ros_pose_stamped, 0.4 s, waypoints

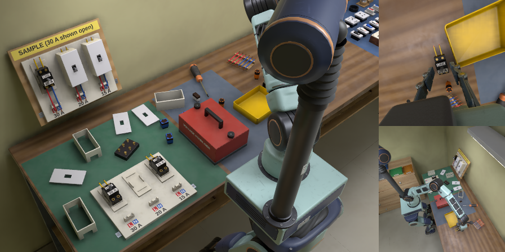R 430 -402 864, -1 0 -100, 5 100 0, 50. Base. Camera -394 689 1920, 55 -44 -71, -62 -79 1
pose: {position: {x: 0.4296, y: -0.4016, z: 0.8642}, orientation: {x: -0.026, y: -1.000, z: -0.001, w: 0.003}}
gripper: {position: 0.0499}
base: {forward: 0.0000, left: 0.0000, turn_left: 0.000}

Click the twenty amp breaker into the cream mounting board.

pose: {position: {x: 0.4294, y: -0.4014, z: 0.8390}, orientation: {x: -0.026, y: -1.000, z: -0.001, w: 0.002}}
base: {forward: 0.0001, left: 0.0002, turn_left: 0.000}
